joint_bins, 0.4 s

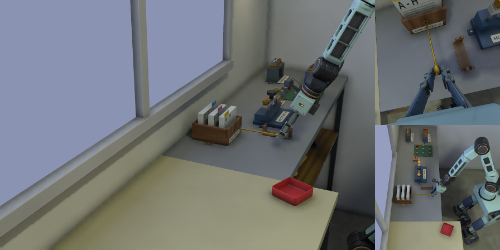R joints 45 26 24 134 58 -7 -70, 462 -167 851, 42 -12 -90, -26 -97 1, 20. Torso joints 324. Base. Camera 513 1439 1551, 16 -91 -39, -98 -17 0

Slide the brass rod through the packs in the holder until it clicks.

116 132 117 120 134 131 124 20 128 128 128 128
